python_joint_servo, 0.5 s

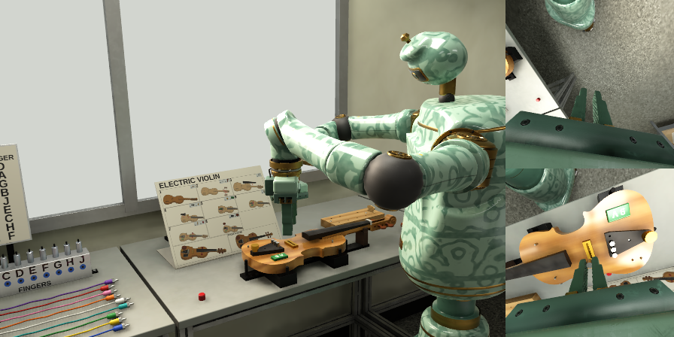R joints 89 39 -97 99 -126 97 -95, 473 -186 156, -2 -1 -100, 81 58 -2, 10. L joints 104 63 -87 114 140 -122 98, 420 300 314, -1 0 -100, -7 100 0, 13. Torso joints 371. Base. Camera 292 1284 684, 19 -95 -23, -98 -19 -3
right.servo_j([1.557, 0.681, -1.697, 1.725, -2.193, 1.696, -1.650])
right.gripper.move(0.010)
left.servo_j([1.818, 1.093, -1.521, 1.986, 2.444, -2.123, 1.706])
left.gripper.move(0.013)
torso.move(0.371)
base.move(0.000, 0.000, 0.000)

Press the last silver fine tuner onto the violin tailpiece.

right.servo_j([1.493, 0.490, -1.706, 1.515, -2.195, 1.620, -1.709])
right.gripper.move(0.000)
